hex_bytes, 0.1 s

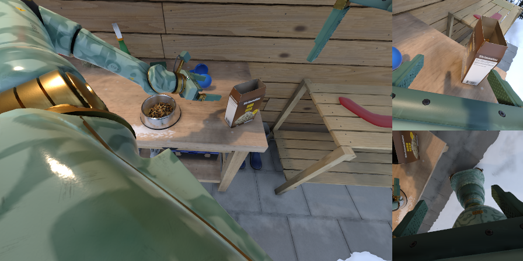R 241 136 214, 0 100 0, 67 0 -75, 110. L 52 379 469, 82 43 38, 42 1 -91, 110. Camera 1432, 0 81 58, 100 -1 0

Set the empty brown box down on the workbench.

800800800800800800000802803805800800800000
